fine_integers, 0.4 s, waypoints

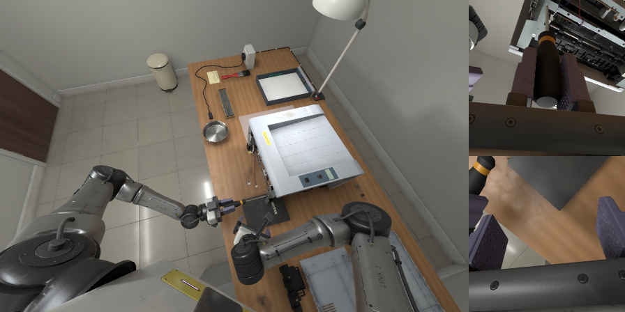R 232 -41 195, 47 -1 -88, -2 -100 0, 94. L 281 70 134, 63 -78 0, 74 60 -32, 24. Base. Head 24 66. Camera 214 25 826, 37 17 -91, 41 -91 0
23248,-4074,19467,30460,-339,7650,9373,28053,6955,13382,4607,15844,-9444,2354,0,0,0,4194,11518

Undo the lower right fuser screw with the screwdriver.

23314,-4174,19472,30451,-334,7653,9373,27733,7338,13466,6586,14831,-7391,28,14,-17,-3,4176,11514
